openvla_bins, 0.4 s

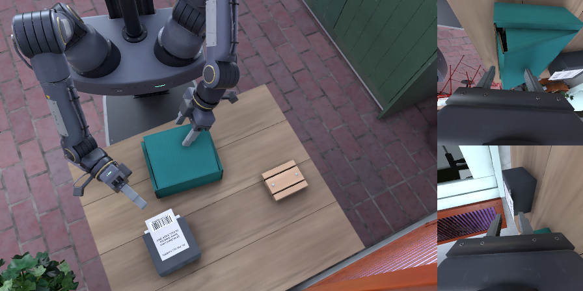R -204 154 994, 74 67 -5, -14 22 97, 36. L -98 -40 1046, -47 58 66, 32 81 -49, 64. Base. Camera 1073, 4 -40 -92

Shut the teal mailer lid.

128 128 128 128 128 128 84 128 130 133 161 118 134 149 128 128 128
